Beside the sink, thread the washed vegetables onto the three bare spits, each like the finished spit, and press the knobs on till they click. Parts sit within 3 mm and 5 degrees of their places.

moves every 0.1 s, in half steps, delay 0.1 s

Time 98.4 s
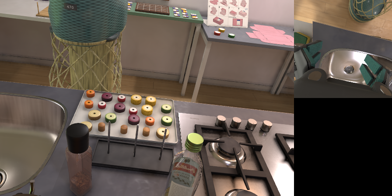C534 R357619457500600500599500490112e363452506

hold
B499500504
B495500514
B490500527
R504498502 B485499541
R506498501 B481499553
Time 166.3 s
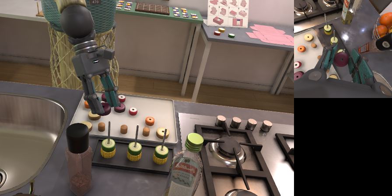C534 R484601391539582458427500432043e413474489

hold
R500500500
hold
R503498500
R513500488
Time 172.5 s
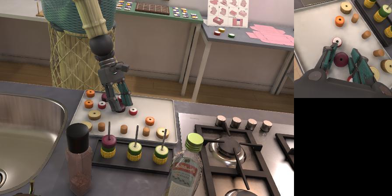C534 R494637441540582458427500431043e423483486

R511460454
R515450431
R517446417
R518446414
R516442415
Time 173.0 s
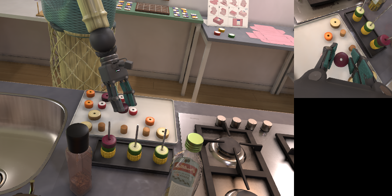C534 R497625424540582459427500431043e423478489

R516440415
R516440415
R516444418
R514448426
R513454435e516508501
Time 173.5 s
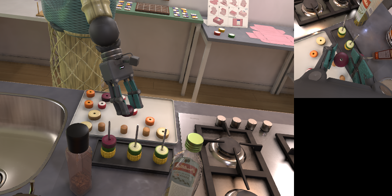C534 R502610401540582459428501431043e427477492

R512462446e512508499
R507470457e509508498
R505480474e504506499
R504488485e502504499
Re502502499
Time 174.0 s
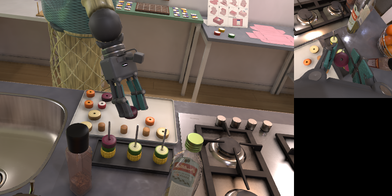C534 R504602390540582459428501431043e431479492

hold
hold
hold
R513498488
R525500473
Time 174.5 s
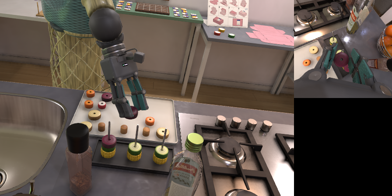C534 R504601389540582458427501431043e431479492

R528506471e526530491
R523508475e520526490
R512508486498500501500e511520492
R506510495e505512494
R503514500
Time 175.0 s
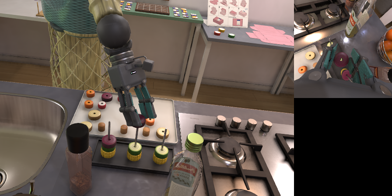C534 R510603383539582458428500431043e436486490

R503520500
R500536500
R498550501
R498564501
R500570500
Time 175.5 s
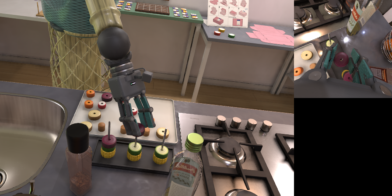C534 R510613383539582458428500431043e437491487

R500558500
R498542501
R500524503
R500512503500500500511
R501504502
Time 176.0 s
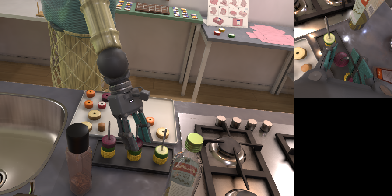C534 R510625382539582458428500431043e437499482

hold
hold
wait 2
R494492515
R485488534
R473488563500502500500
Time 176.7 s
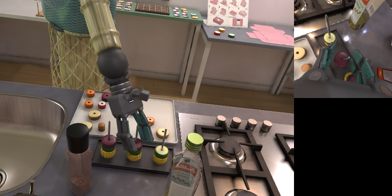C534 R510625384539582458428500431054e437499482

R462498586
R459504599500502500500
R457510603502504499500
R457512603503504500500
R460512606501504502500e474460519
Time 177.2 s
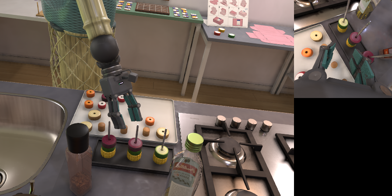C534 R501625403539582457426500433054e428484486

R460508606501504502500e478462521
R460504606e477464520
R458498604502504499500e477462522
R457490603e477460525
R460486596501504502500e477462525
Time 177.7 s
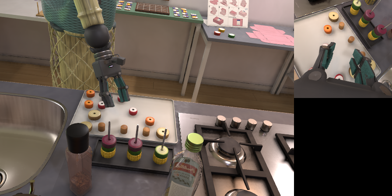C534 R488627435537582456423500436054e420474491

R465492587e483472520
R474508565e492490506
R481522544502502499500e497506492
R490526523e502516486
R497522510e503516488
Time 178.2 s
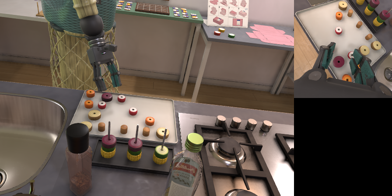C534 R480627455536582455422500438054e416469494

R500510503e502508493
Re500502497
hold
hold
R500510497
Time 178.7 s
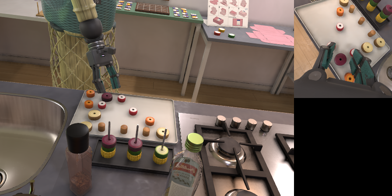C534 R479630457536582455422500438054e416471493

R500520497
R502528499
R500532500498500501500
R498526501
R501516502
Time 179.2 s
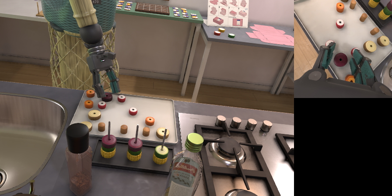C534 R479635456535582455421500438054e417476488

R501508502
hold
hold
R500498500500500500488
hold
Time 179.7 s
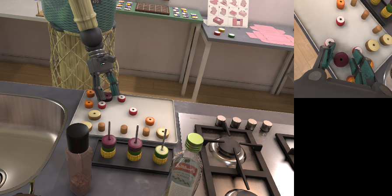C534 R479638456535582455421500438054e418478487

hold
R501500502
hold
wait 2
R506488491
R514474479
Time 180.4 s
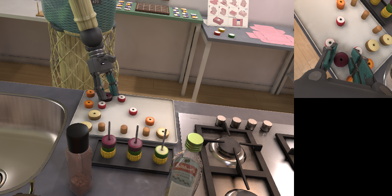C534 R479638456535582455421500438044e418478487

R530460460500498500500
R543454440
R552452426500498500500e531478534
R555454423500496500500e539484531
R555456421500496500500e537494522
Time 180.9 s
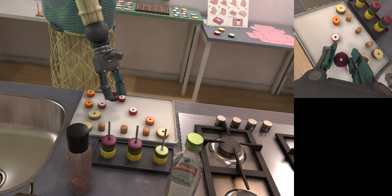C534 R488627443536582455422500437044e422473493

R554458416500496500500
R554464416500496500500
R553466415498496501500
R554468416498496501500
R554464416499496498500
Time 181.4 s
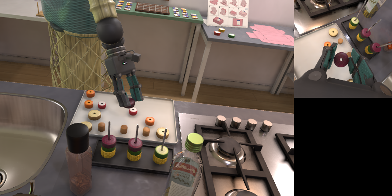C534 R503617420538582458425500434044e433474498

R552460416499496498500
R548462418
R547462427
R543466435e529532495
R533472447
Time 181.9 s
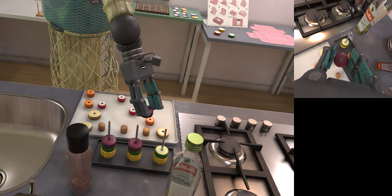C534 R518606398539582459427500432044e444482498

R523478460
R517484472
R511488484
R505494494
hold
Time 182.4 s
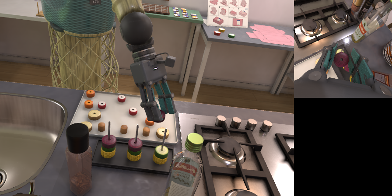C534 R524601388539582459427500432044e448488497

hold
hold
R515500486
R527502472
R528508471
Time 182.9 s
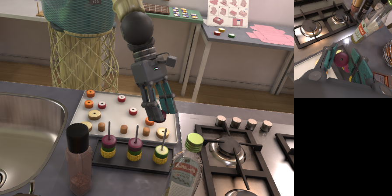C534 R525601387539582458427500432044e449489496

R523510478
R515508486
R506510495
R502514499
R500520500
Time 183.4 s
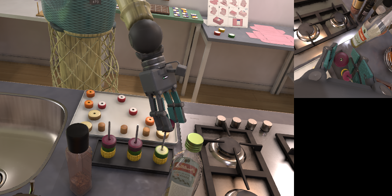C534 R530603381539582458427500432044e454497494

R498534501
R498550501
R500564500
R500570500
R500560500
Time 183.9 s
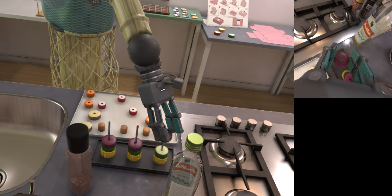C534 R530615381539582458427500432044e454503491

R500540503
R500522503
R500514503500498500510
hold
R500502500500500500500
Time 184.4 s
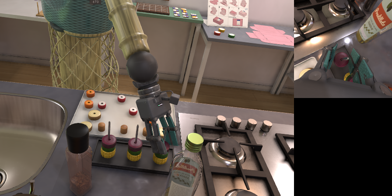C534 R530625381539582458427500431046e454510488

hold
hold
hold
hold
R492492513
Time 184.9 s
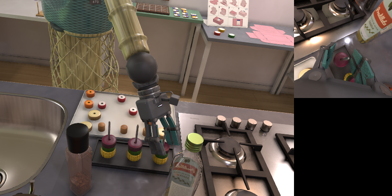C534 R530625381539582458427500431054e454510488

R481484532
R467472555
R454468575
R444474585
R437486585
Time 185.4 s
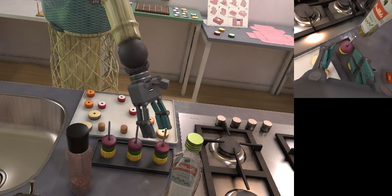C534 R522620395540582458427500431054e449496491

R426502574
R414516562501500502503
R406526551
R404528545
R401518545e401480472
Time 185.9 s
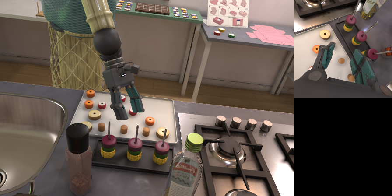C534 R500623413539582457427499432057e429481490

R403506548e407476483
R411500548502500499500e416476491
R423500544e425482494
R443514533e444496489
R463526521e465512484
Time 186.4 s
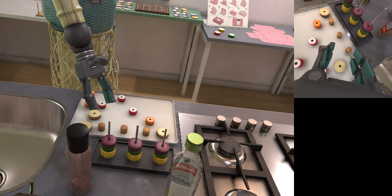C534 R476624425540581458427500432057e404475485

R480530510e482518483
R492520503e494514489
R498508501e501506494
Re502502499
hold
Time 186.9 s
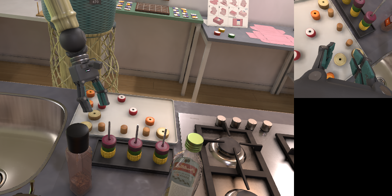C534 R472630427539582458427500432057e399479482

hold
R503508500
R503518500
R501528502
R500530500
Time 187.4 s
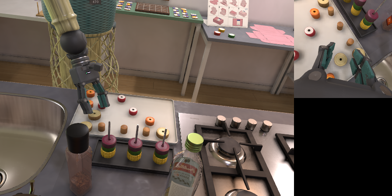C534 R472632427539582458427500432057e399480480

R500524500
R500516500
hold
hold
R501500502500500500486
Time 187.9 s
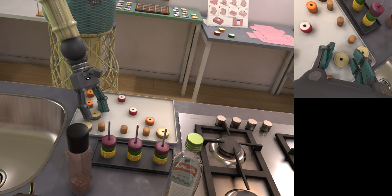C534 R472637427539582458427500432057e399485477

hold
hold
hold
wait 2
R502486493
R505470484
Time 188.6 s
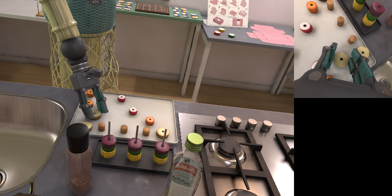C534 R472637427539582458427500432045e399485477

R513452460
R518442441
R523434430501500502500
R524430426
R524428426
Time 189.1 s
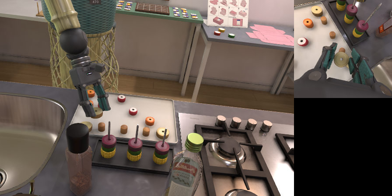C534 R475626417539582458427500432045e403478483

R524430432
R522434436
R519446443
R518456454
R513466465e510500503
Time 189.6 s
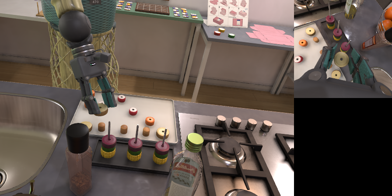C534 R482608398539582459427500431045e412474489

R508476477e503500500
R504486485
hold
hold
hold
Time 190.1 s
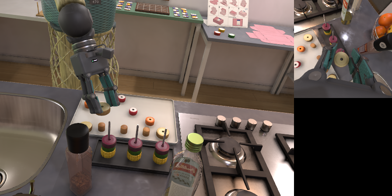C534 R484601390539582459427500431045e414474489

hold
R513498488
R525500473
R528506471
R522508476
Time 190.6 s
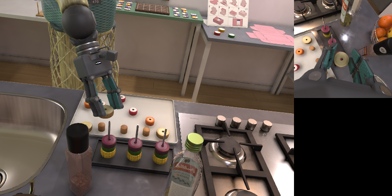C534 R488601387539582459427500431045e417476488

R512510486
R505510494
R503514500
R501522502
R498536501
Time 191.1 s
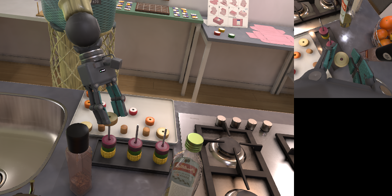C534 R490605384539582459427500431045e420480486

R498546501
R500552500
R501552502
R501540502
R498526501
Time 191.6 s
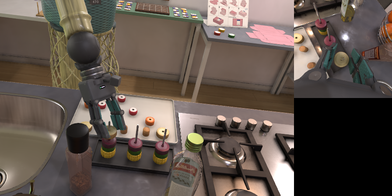C534 R490618384539582459427500431045e420488481

R500514500
R501510502500500500510
R501506502
hold
hold
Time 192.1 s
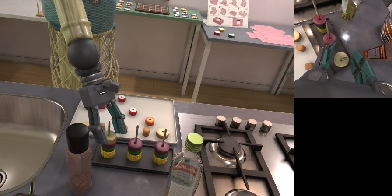C534 R490621384539582459427500431055e420491479

hold
hold
R501484502
R501464504
R505436514
R512418529
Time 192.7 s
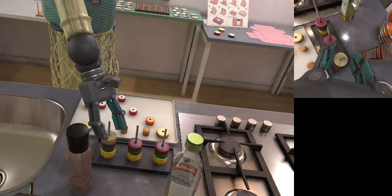C534 R490616384539582459427500431055e420488481

R523430553500496500500
R536460573500492500500
R552496576500490500500
R568524567500486500500
R581544547500482500500e525530486
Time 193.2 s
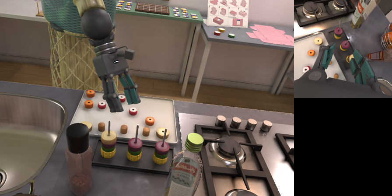C534 R500605401542582461432500427055e423475491

R585554529500484500500e533550475
R587556519500488500500
R592550518
R587542519500498500500
R576538520
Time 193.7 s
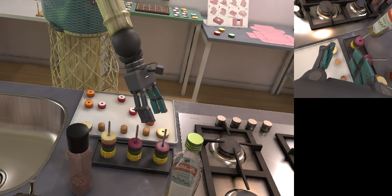C534 R524619408545582465440500420055e436487489

R550540513
R526542505
R511532502
R504520502
R501508502
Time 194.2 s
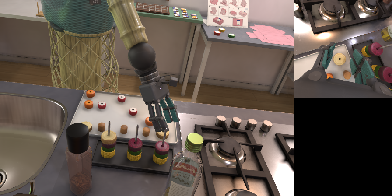C534 R534629410545582465440500420055e447497490

hold
hold
R501508502
R501518502
R501528502
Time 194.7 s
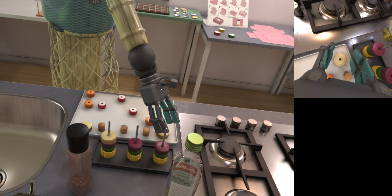C534 R534631411545582465440500420055e448498489

R500530500
R500524500
R500516503
R501508502
hold
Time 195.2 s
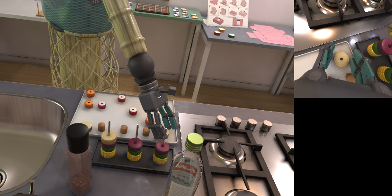C534 R534638411545582465440500420055e448503487

R500498500
R498498501500498500488
hold
hold
hold
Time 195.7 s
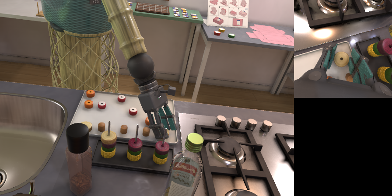C534 R534637411546582466441500420044e448503486

hold
hold
R495486496
R486470491
R464450479
R445438471
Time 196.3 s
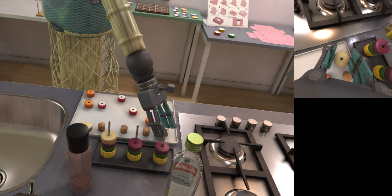C534 R533634410546582466440500420044e446501486

R438428464
R438424464
R441424465e439454499
R443426461e442458499
R445436457
